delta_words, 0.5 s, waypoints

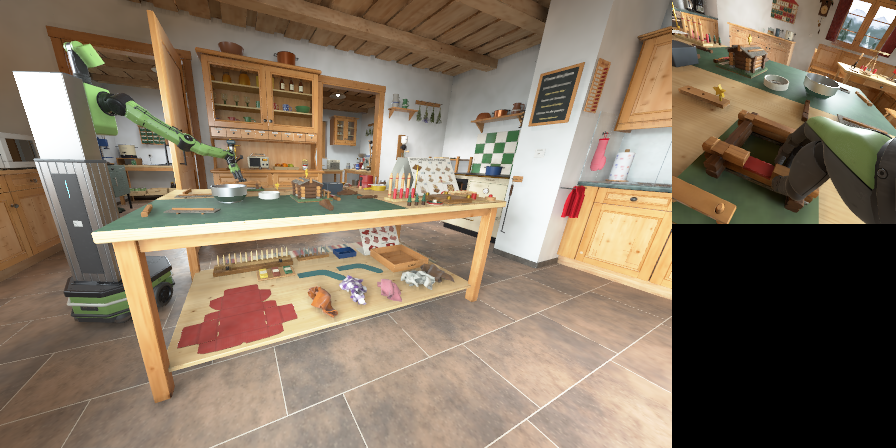R -701 162 1700, 29 95 12, 37 0 -93, 15, tips 16 31 124, 24 61 125, 6 61 125, -10 43 55. Base. Camera 988, 1 27 96, 100 -2 0

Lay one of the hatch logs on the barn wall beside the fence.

R left 1 down 2 close 14t499500500i500499500m500499500r500500500 B500500500
